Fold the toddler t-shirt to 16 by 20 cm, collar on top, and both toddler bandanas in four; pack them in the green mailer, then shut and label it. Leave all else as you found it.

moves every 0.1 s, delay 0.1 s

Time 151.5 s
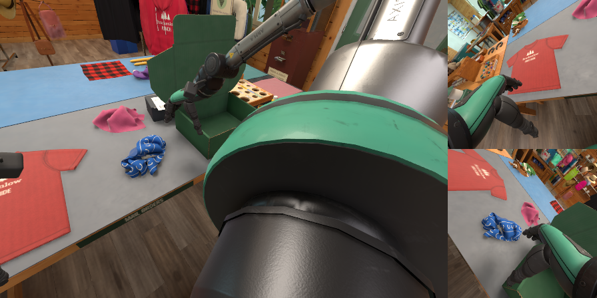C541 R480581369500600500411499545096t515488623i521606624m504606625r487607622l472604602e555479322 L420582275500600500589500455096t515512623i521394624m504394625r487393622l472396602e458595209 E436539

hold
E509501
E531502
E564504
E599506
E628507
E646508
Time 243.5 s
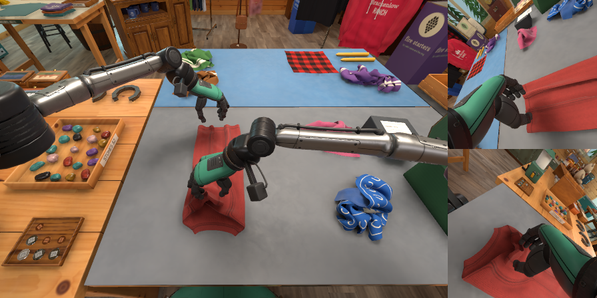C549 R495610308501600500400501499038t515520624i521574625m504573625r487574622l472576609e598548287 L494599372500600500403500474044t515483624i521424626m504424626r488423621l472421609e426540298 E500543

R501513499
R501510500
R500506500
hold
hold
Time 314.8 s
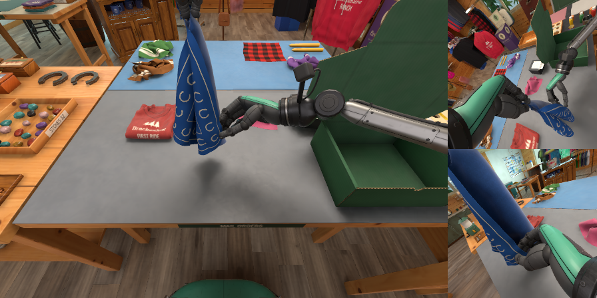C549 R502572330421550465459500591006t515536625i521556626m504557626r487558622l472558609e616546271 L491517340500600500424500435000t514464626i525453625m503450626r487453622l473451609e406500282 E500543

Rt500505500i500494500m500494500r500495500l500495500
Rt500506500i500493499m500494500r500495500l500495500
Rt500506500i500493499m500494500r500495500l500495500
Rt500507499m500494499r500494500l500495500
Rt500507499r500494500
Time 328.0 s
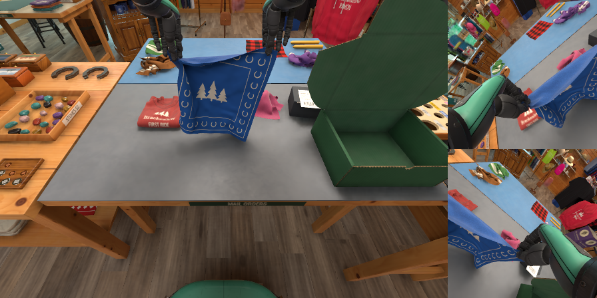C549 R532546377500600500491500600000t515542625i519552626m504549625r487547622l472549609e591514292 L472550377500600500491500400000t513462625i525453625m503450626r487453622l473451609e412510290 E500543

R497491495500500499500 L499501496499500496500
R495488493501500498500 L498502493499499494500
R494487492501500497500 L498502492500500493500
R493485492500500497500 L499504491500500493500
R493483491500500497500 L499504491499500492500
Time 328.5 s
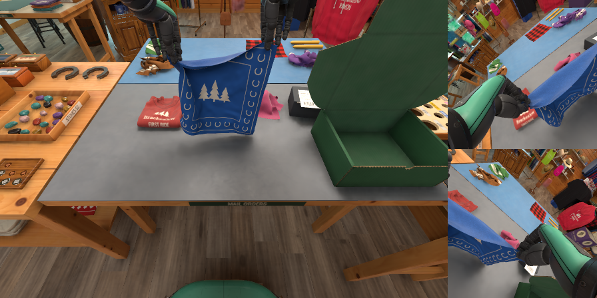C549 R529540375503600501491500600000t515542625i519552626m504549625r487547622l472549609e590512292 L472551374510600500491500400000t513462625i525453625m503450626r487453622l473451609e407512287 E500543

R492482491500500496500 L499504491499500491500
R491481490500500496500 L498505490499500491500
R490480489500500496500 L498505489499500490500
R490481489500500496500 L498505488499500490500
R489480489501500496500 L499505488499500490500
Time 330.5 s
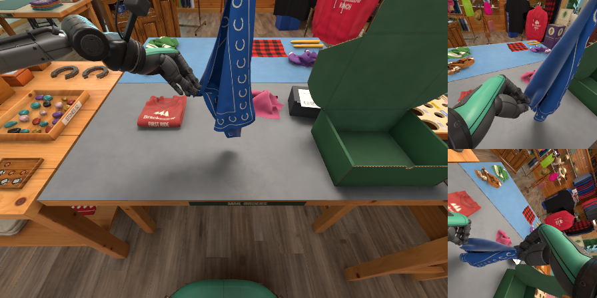C549 R509508356526597502491500600000t515542625i519552626m504549625r487547622l472549609e568491290 L486561354563577491486500401000t513462625i525453625m503450626r487453622l473451609e390527274 E500543

hold
hold
R500499500
hold
hold
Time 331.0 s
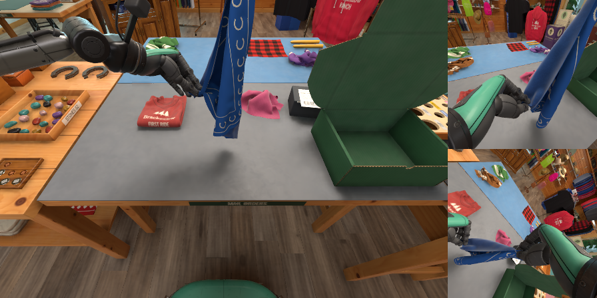C549 R509508356526597502491500600000t515542625i519552626m504549625r487547622l472549609e568491290 L486561354563577491486500401000t513462625i525453625m503450626r487453622l473451609e390527274 E500543

hold
hold
Lt504480493i496507497m501504498r500497501l499497501
Lt502498498i497493501m501491500r499488501l497487502
Lt502515499i499478502m500477501r499478501l498475501
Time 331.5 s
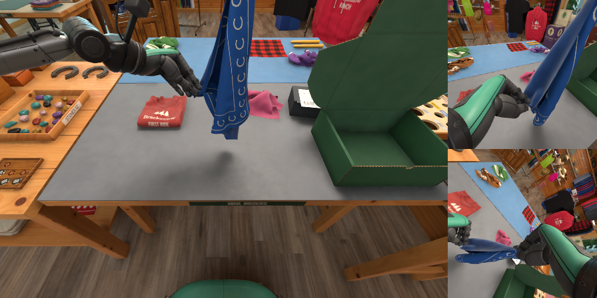C549 R509508356526597502491500600000t515542625i519552626m504549625r487547622l472549609e568491290 L486561354563577491486500401000t513461625i523451625m503447626r487449622l471447610e390526274 E500543

Lt502521499i499476501m501476499r500478500l500478500
Lt501521500i499481500r501486499l502487499
Lt500511500i498488499r501490499l502493498
Lt500503500i499494499l501495499
hold
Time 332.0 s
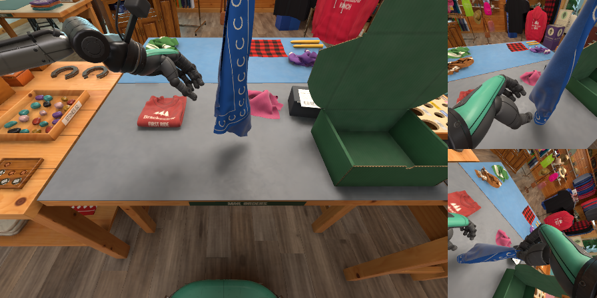C549 R509508356526597502491500600000t515542625i519552626m504549625r487547622l472549609e568491290 L486561354563577491486500401044t515483624i521424626m504423625r488424622l472423609e390526274 E500543

hold
hold
hold
hold
hold
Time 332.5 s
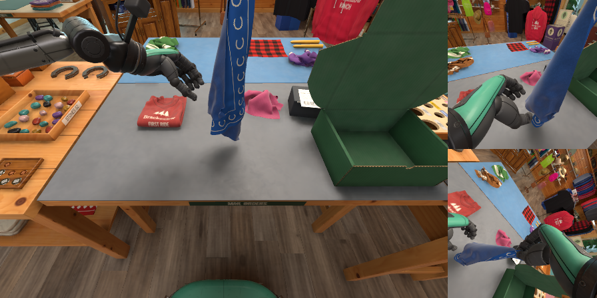C549 R509508356526597502491500600000t515542625i519552626m504549625r487547622l472549609e568491290 L486561354563577491486500401044t515483624i521423625m504423625r488423622l472421610e390526274 E500543

hold
L498500499500500498500
L493500499499501497500
L487500499499501495500
L484500499499502494500
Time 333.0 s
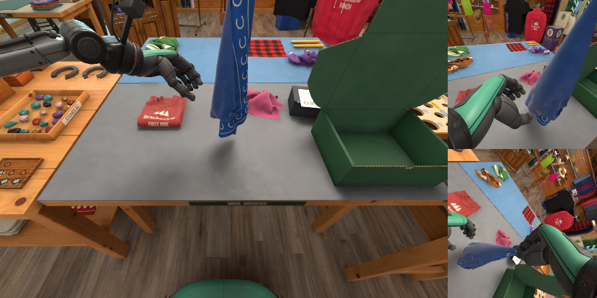C549 R509508356526597502491500600000t515542625i519552626m504549625r487547622l472549609e568491290 L482561354567573490486500401044t515483624i521423625m504423625r488423622l472421610e389528272 E500543

L482501498499502493500
L481501498499502492500
L480501498499503491500
L481503497498503491500
L482505497498504491500
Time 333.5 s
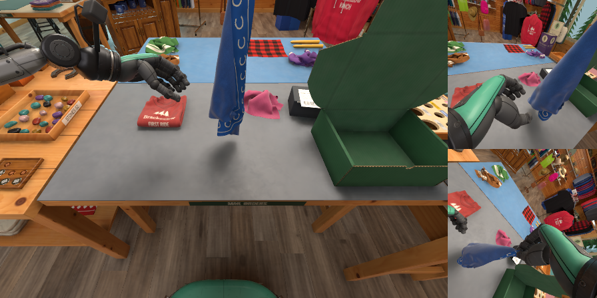C549 R509508356526597502491500600000t515542625i519552626m504549625r487547622l472549609e568491290 L473561353576563485481500402044t515483624i521423625m504423625r488423622l472421610e385533266 E500543

L483507498498504491500
L483508498498504492500
L486508498498503493500
L488508498498503494500
L490507498499502494500
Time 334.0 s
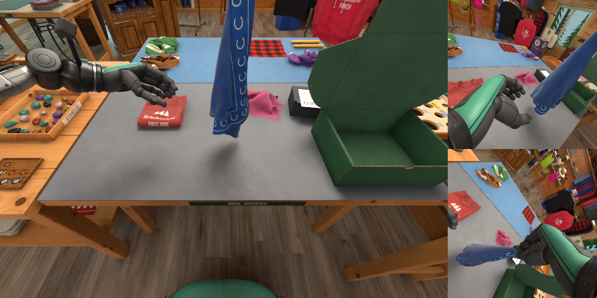C549 R509508356526597502491500600000t515542625i519552626m504549625r487547622l472549609e568491290 L466565351583552479475500403044t515483624i521423625m504423625r488423622l472421610e383538262 E500543

L493505499
L498502499500501498500
hold
hold
hold
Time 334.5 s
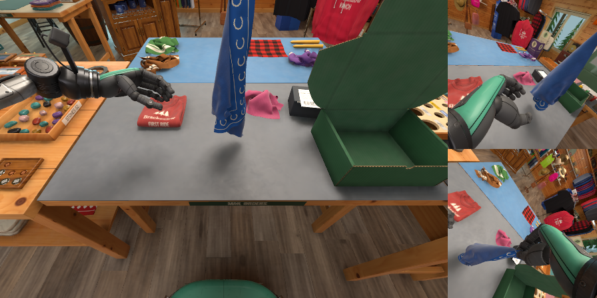C549 R509508356526597502491500600000t515542625i519552626m504549625r487547622l472549609e568491290 L465566351584550478474500403044t515483624i521423625m504423625r488423622l472421610e383539262 E500543

hold
hold
hold
hold
hold
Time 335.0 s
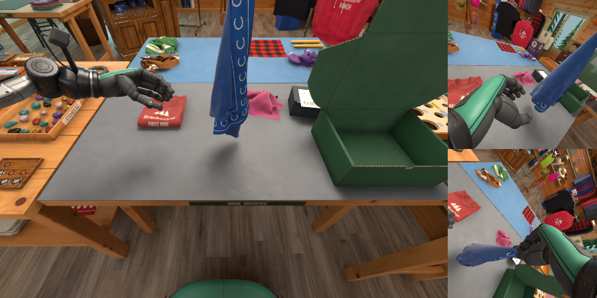C549 R509508356526597502491500600000t515542625i519552626m504549625r487547622l472549609e568491290 L465566351584550478474500403044t515483624i521423625m504423625r488423622l472421610e383539262 E500543

hold
hold
hold
hold
hold
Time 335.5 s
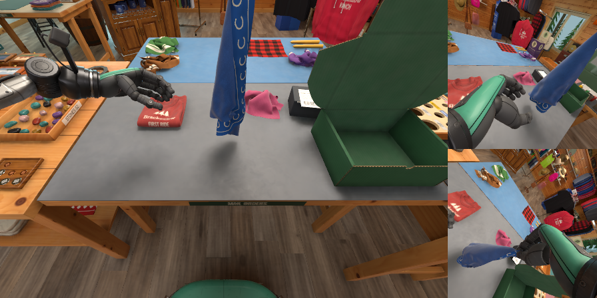C549 R509508356526597502491500600000t515542625i519552626m504549625r487547622l472549609e568491290 L465566351584550478474500403044t515483624i521423625m504423625r488423622l472421610e383539262 E500543

hold
hold
hold
hold
hold
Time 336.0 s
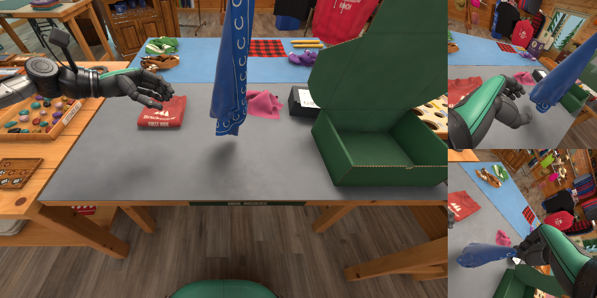C549 R509508356526597502491500600000t515542625i519552626m504549625r487547622l472549609e568491290 L465566351584550478474500403044t515483624i521423625m504423625r488423622l472421610e383539262 E500543

hold
hold
hold
hold
hold
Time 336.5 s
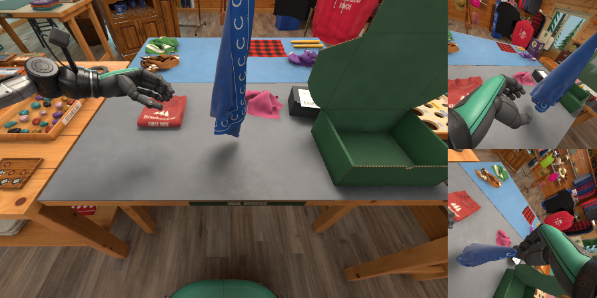C549 R509508356526597502491500600000t515542625i519552626m504549625r487547622l472549609e568491290 L465566351584550478474500403044t515483624i521423625m504423625r488423622l472421610e383539262 E500543

hold
hold
hold
hold
hold
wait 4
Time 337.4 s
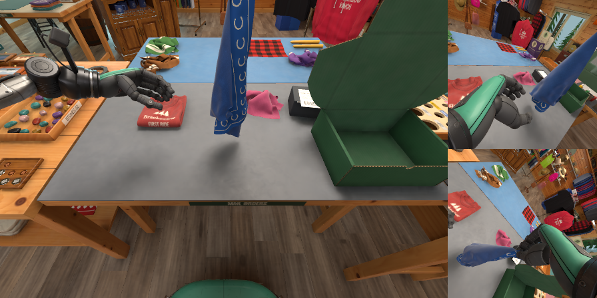C549 R509508356526597502491500600000t515542625i519552626m504549625r487547622l472549609e568491290 L465566351584550478474500403044t515483624i521423625m504423625r488423622l472421610e383539262 E500543

hold
hold
hold
hold
hold
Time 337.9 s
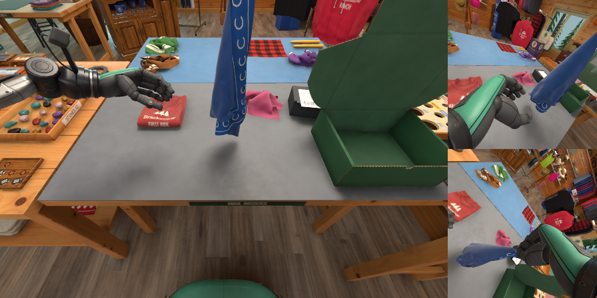C549 R509508356526597502491500600000t515542625i519552626m504549625r487547622l472549609e568491290 L465566351584550478474500403044t515483624i521423625m504423625r488423622l472421610e383539262 E500543

hold
hold
hold
hold
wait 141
R501500499501502501500 L501500498500497500500t500498500r500502500l501502500
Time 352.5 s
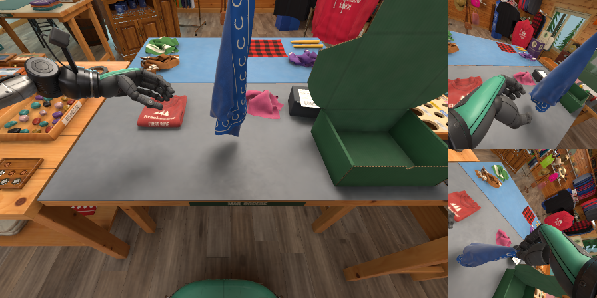C549 R509508356526597502491500600000t515542625i519552626m504549625r487547622l472549609e568491290 L465566351584550478474500403044t515483624i521423625m504423625r488423622l472421610e383539262 E500543

R503500499501505501500 L502501497500494499500t501492499i500503500m500501500
R504500498501507502500 L504502495500491499500t500499500i500502500m500502500l500501500
R505499498501507502500 L505502494500490499500t500495500i500503500l500501500
R505500498502508502500 L505501494500489499500t500503500i500501500e494492488
R506500499502509502500 L506502494500489499500t500502500e495490490
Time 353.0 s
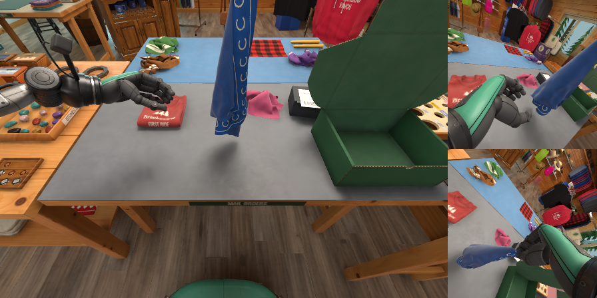C549 R511508355523597501504498600000t515542625i519552626m504549625r487547622l472549609e569491290 L467567349587548492491501400038t515479624i521426625m504425625r488425622l473423610e380537257 E500543

R506500498501511502500 L507503494500488498500i500499500
R506500498501511502500 L507503493500487498500
R504500498501509502500 L507503494500488499500
R504499499501507502500t502521491 L506500496500491499500
R503499499501505501500 L506501496500494499500
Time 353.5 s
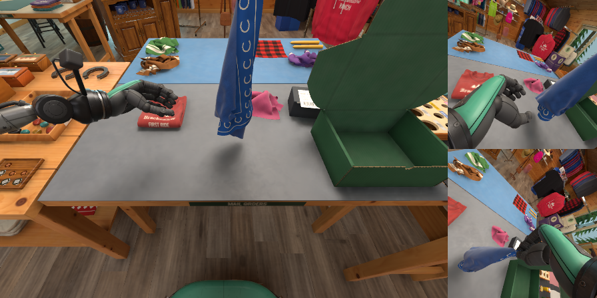C549 R513509355519598500518496598000t515542625i519552626m504549625r487547622l472549609e569491290 L470569348588547508508501400040t515480624i521425625m504425625r488425622l473423610e379532254 E500543

R504500499501505501500 L505501496500494499500
R504500498501507501500 L506502494500492499500
R505500498501509502500 L508502493500489498500
R505500498502510503500e501496497 L509502493500487498500
R507500498502512503500e501493495 L510501494501485498500
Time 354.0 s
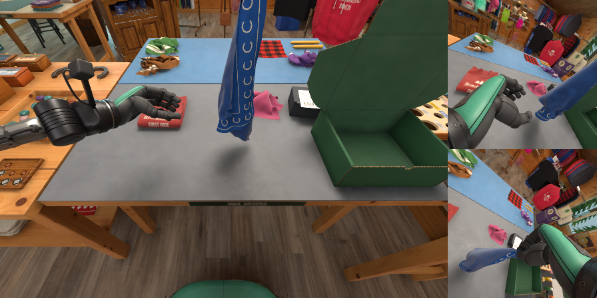C549 R516509354516599500533495594000t516542625i519552626m504549625r487547622l472549609e570490290 L474570345586545523526500403040t515480624i521425625m504425625r488425622l473423610e379537251 E500543

R508500497502513503500e500490493 L513501493501483497500
R508500497502514503500e500489492 L515501492501482497500
R508500497502514503500e499488492 L515502491501482497500
R508499498502514503500e499488491 L516501491502483498500
R508500498502513504500e498489491 L517503491502483498500e516521523
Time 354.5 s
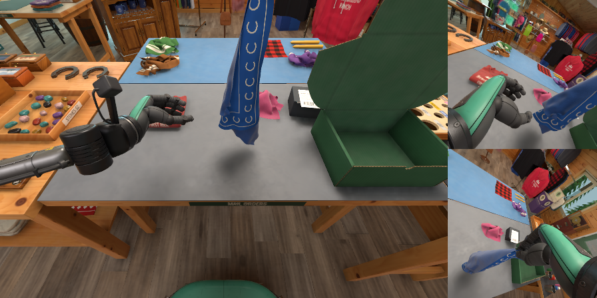C549 R519509353511599500553494585000t516543625i519552626m504548625r487547622l472549609e569485286 L480570342578541547551501414040t515480624i521425625m504425625r488425622l473423610e382547256 E500543

R508500497502513504500e498489491 L518504491501483498500
R508500497502514503500e497489491 L519503491501483498500
R508500497501514503500e496490492 L519503491501484498500
R507499497502513503500e496491493 L520502491502484499500
R507500497502512503500e498493494 L520504492502484499500e541536523
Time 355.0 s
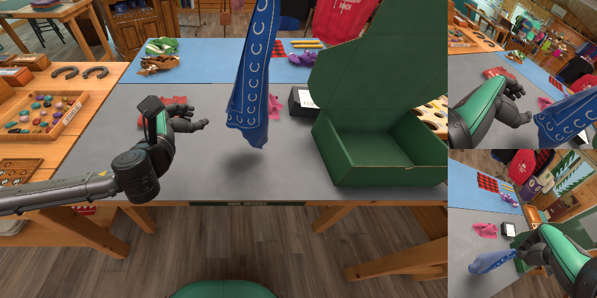C549 R523509352505600502571496570000t516543625i519553626m504548625r487547622l472549609e568480282 L489571338563536569573501432040t515480624i521425625m504425625r488425622l473423610e395560270 E500543

R507500498502512503500e497493494 L520504492502485499500e545540516
R508500498501512503500e496493494 L520503493501486499500e546539510
R507500498501512503500e497495496 L519503493501486499500e547535507
R506500497501511502500 L518502493501487499500e546531503
R505500498502510502500 L518502493501488499500e544527499
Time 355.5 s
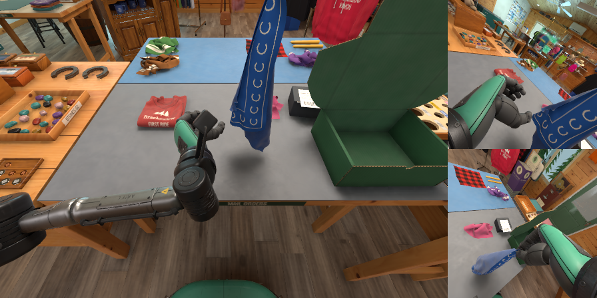C549 R526509351500600504584498554000t516543625i519553626m504548625r487547622l472549609e567477279 L497572335545533583588500452040t515480624i521425625m504425625r488425622l473423610e418578275 E500543

R505500498502508502500 L516502494501489499500e540521499
R505499498501508502500 L515501495502489499500e536515499
R504500498501507502500 L513502495502491499500e531512498
R503500499501506501500 L511501496501493499500e526509497
L506501498500496500500e515505498
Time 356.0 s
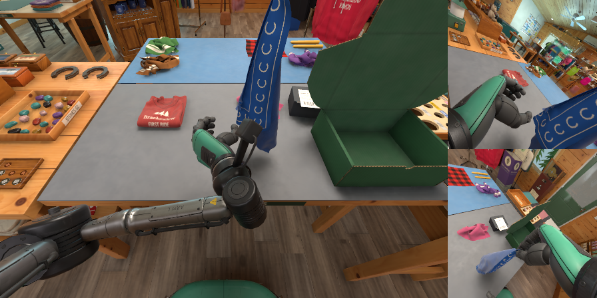C549 R528509350498600507591500541000t516543624i519553626m504548624r487547622l472549609e567477279 L504573333530531590595500469040t515480624i521425625m504425625r488425622l473423610e434586274 E500543

R500499499
hold
hold
hold
hold
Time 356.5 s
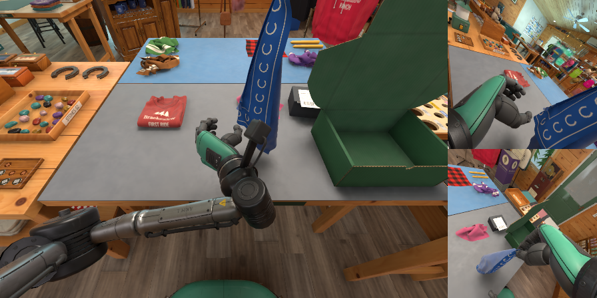C549 R528509350498600506591499541000t516543624i519553626m504548624r487547622l472549609e567477279 L504573333529531590595500469040t515480624i521425625m504425625r488425622l473423610e436586274 E500543

hold
hold
hold
hold
hold
hold
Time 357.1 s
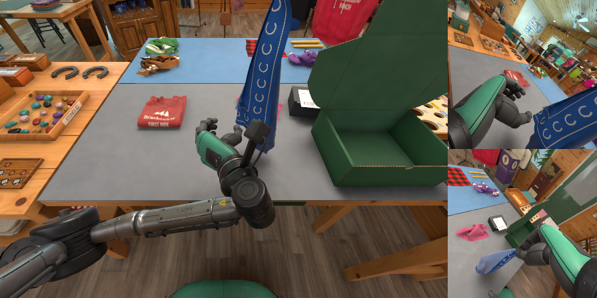C549 R528509350498600506591499541000t516543624i519553626m504548624r487547622l472549609e567477279 L504573333529531590595500469040t515480624i521425625m504425625r488425622l473423610e436586274 E500543

hold
hold
hold
hold
hold
L500500503
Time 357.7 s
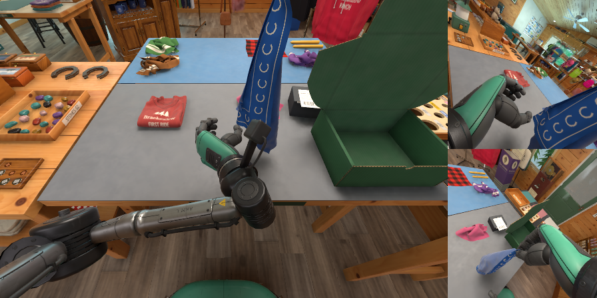C549 R528509350498600506591499541000t516543624i519553626m504548624r487547622l472549609e567477279 L504573333529531590595500469040t515480624i521425625m504425625r488425622l473423610e436586274 E500543

L500500506e503504495
L501501509e504506493
L501502510e504506493
L501502511e504504496
L501502512e504504496
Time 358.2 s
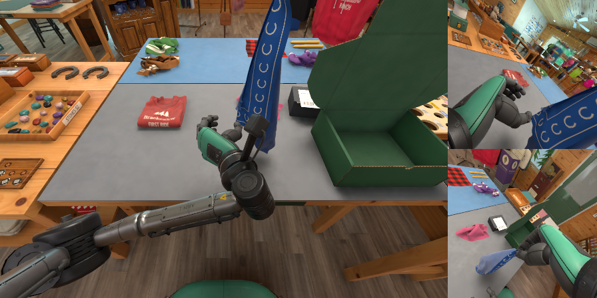C549 R528509350498600506591499541000t516543624i519553626m504548624r487547622l472549609e567477279 L505574338529531590595500469040t515480624i521425625m504425625r488425622l473423610e438588271 E500543

L501502513e505504496
L502501513e506503497
L503502513
L503501512
L504501511
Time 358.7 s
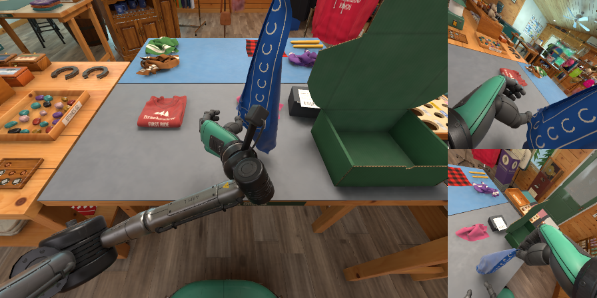C549 R528509350498600506591499541000t516543624i519553626m504548624r487547622l472549609e567477279 L506575344529531590595500469040t515480624i521425625m504425625r488425622l473423610e440589271 E500543

L505500509
L505500508
L505500507
hold
hold
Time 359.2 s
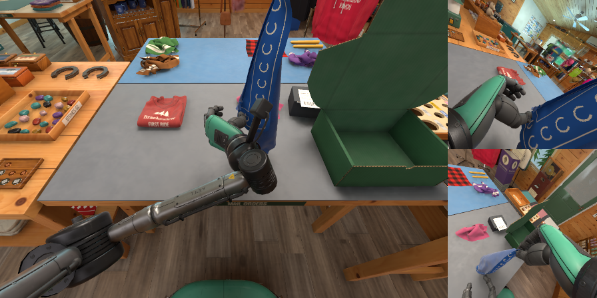C549 R528509350498600506591499541000t516543624i519553626m504548624r487547622l472549609e567477279 L508575348529531590595500469040t515480624i521425625m504425625r488425622l473423610e443588272 E500543

hold
hold
hold
L500500500
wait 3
L499499498500501500500
L497499495
L496499494500502500500
L495499493499503500500
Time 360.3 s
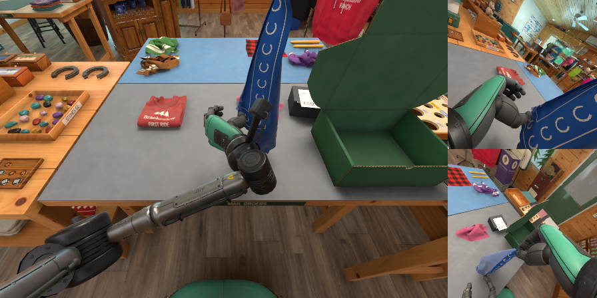C549 R528509350498600506591499541000t516543624i519553626m504548624r487547622l472549609e567477279 L507575346531531590595500468040t515480624i521425625m504425625r488425622l473423610e441589271 E500543

R500500500500497500500 L495500493499503500500
R500500500500494500500 L495499492499503500500e491504492
R499499500499491499500 L494499493500504501500e491506489
R499499500499490499500 L493499493500504501500e491506488
R499499500499489499500 L493499492500504500500
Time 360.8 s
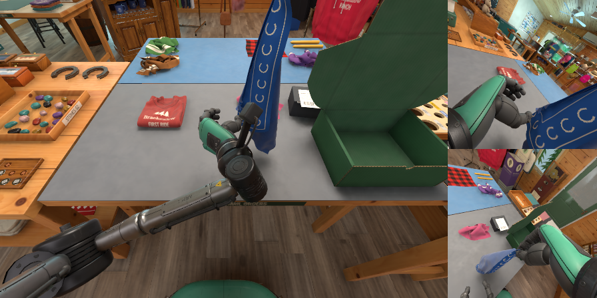C549 R528509350498600505586499551000t516543624i519553626m504548624r487547622l472549609e569477279 L504575343536532587592500462040t515480624i521425625m504425625r488425622l473423610e436591267 E500543

R499499500500488499500 L492498493499504500500
R499499500500486498500 L492498494499504500500
R499500500499486498500 L491499495499504501500
R499500500499485498500 L490499497499505501500
R498500501499484499500 L489499498499506501500
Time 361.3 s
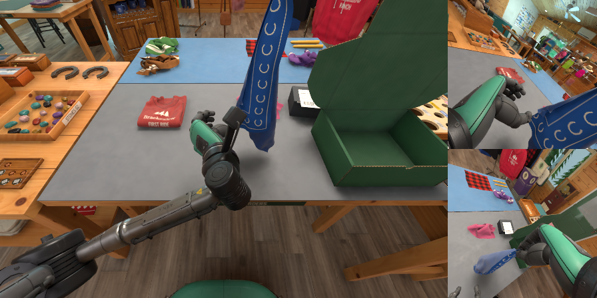C549 R528509350500600504574498568000t516543624i519553626m504548624r487547622l472549609e575477278 L501574340542534584590500456040t515480624i521425625m504425625r488425622l473423610e429591264 E500543

R498499500499484498500 L488498500499508501500
R498499500499483498500 L487498500499510501500
R497499500499482498500e511501496 L485498501499511501500
R498500500499482498500 L484498501499512501500
R498500500499482498500 L483498502499512501500e461480492
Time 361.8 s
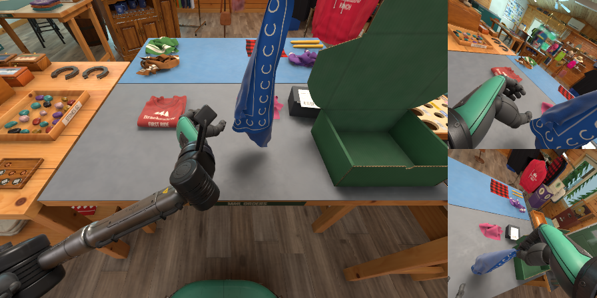C549 R526509350502600502550497586000t515543624i519553626m504548625r487547622l472549609e580478276 L495573340554536576582501442040t515480624i521425625m504425625r488425622l473423610e414587260 E500543

R497500500499481498500 L482497502499513502500e461476491
R497499500499480498500 L482497503499513502500e462474489
R497499500499480498500 L482498503498513502500
R497499500499480498500 L482497503498513502500
R496500500499480498500 L482497503499513502500
